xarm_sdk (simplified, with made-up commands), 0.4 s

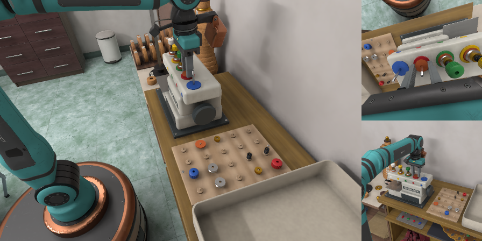R 593 -105 190, 0 0 -100, 22 98 0, 31. Camera 300 -634 530, 32 67 -67, 87 -49 -8
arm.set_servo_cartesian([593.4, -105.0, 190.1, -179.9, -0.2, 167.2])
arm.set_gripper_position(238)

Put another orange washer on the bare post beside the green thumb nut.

arm.set_servo_cartesian([593.7, -104.4, 185.2, -179.9, -0.1, 167.2])
arm.set_gripper_position(316)
